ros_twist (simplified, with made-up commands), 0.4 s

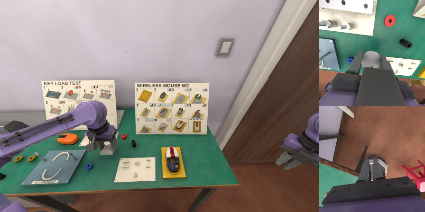R 435 -405 913, 0 0 -100, -60 -80 0, 12. L 361 315 887, 0 1 -100, 19 -98 -1, 52. Base. Camera 135 20 1335, 78 18 -59, 22 -97 0

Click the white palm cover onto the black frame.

right_twist: {linear: {x: 0.000, y: 0.000, z: 0.000}, angular: {x: 0.00, y: 0.00, z: 0.00}}
right_gripper: {position: 0.012}
left_twist: {linear: {x: -0.001, y: -0.153, z: 0.008}, angular: {x: -0.01, y: 0.02, z: -1.56}}
left_gripper: {position: 0.043}
cmd_vel: {linear: {x: 0.000, y: 0.000}, angular: {z: 0.000}}
